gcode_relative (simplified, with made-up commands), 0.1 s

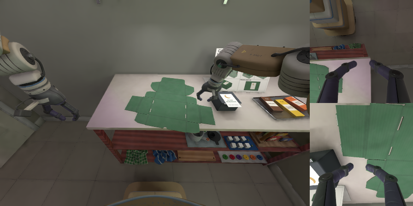R 576 -306 873, 21 -6 -98, 20 98 -2, 29, tips 0 -28 145, 0 18 144. L 356 343 977, 1 -1 -100, 3 100 -1, 30, tips 0 28 146, 0 -19 145. Base. Head 0 45. Camera 108 1 1313, 70 0 -71, 0 -100 0

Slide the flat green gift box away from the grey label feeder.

T1 G91 G1 X6.5 Y-5.9 Z-12.3 A0.0 B0.0 C0.0 S35.1
T2 G91 G1 X14.5 Y-10.4 Z-5.3 A-0.3 B-2.0 C-0.3 S20.6
T2 M100 (index) 0.0 -3.3 0.5
